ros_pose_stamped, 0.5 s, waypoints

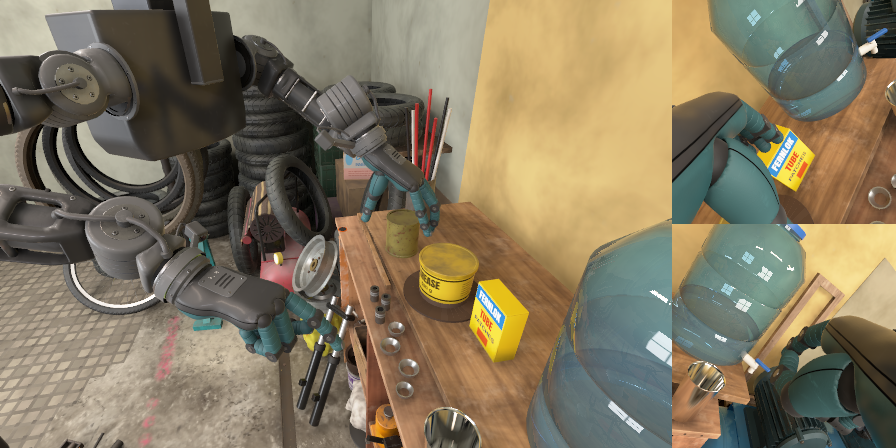R 509 -358 286, 38 2 -93, 92 14 37, 0, tips 33 78 95, 29 110 121, 6 40 64, -10 37 59. L 543 -49 312, 0 0 -100, -100 0 0, 96, tips 15 12 123, 21 -106 124, 4 -106 125, -13 -107 122. Base. Camera 695 -572 622, -40 77 -50, 90 44 -4
right_pose: {position: {x: 0.5092, y: -0.3580, z: 0.2857}, orientation: {x: 0.642, y: 0.742, z: 0.134, w: 0.137}}
right_gripper: {position: 0.0000}
right_thumb: {thumb_x: 0.0330, thumb_y: 0.0779, thumb_z: 0.0948}
right_index: {index_x: 0.0286, index_y: 0.1100, index_z: 0.1212}
right_middle: {middle_x: 0.0057, middle_y: 0.0399, middle_z: 0.0642}
right_ring: {ring_x: -0.0101, ring_y: 0.0375, ring_z: 0.0589}
left_pose: {position: {x: 0.5435, y: -0.0495, z: 0.3119}, orientation: {x: -0.707, y: 0.707, z: 0.000, w: 0.000}}
left_gripper: {position: 0.0960}
left_thumb: {thumb_x: 0.0150, thumb_y: 0.0120, thumb_z: 0.1231}
left_index: {index_x: 0.0211, index_y: -0.1056, index_z: 0.1242}
left_middle: {middle_x: 0.0040, middle_y: -0.1062, middle_z: 0.1253}
left_ring: {ring_x: -0.0126, ring_y: -0.1069, ring_z: 0.1215}
base: {forward: 0.0000, left: 0.0000, turn_left: 0.000}

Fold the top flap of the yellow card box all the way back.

right_pose: {position: {x: 0.5039, y: -0.2912, z: 0.2574}, orientation: {x: 0.599, y: 0.788, z: 0.091, w: 0.108}}
right_thumb: {thumb_x: 0.0330, thumb_y: 0.0778, thumb_z: 0.0948}
right_middle: {middle_x: 0.0056, middle_y: 0.0395, middle_z: 0.0648}
right_ring: {ring_x: -0.0100, ring_y: 0.0375, ring_z: 0.0588}
left_pose: {position: {x: 0.5434, y: -0.0495, z: 0.3118}, orientation: {x: -0.708, y: 0.707, z: 0.000, w: 0.000}}
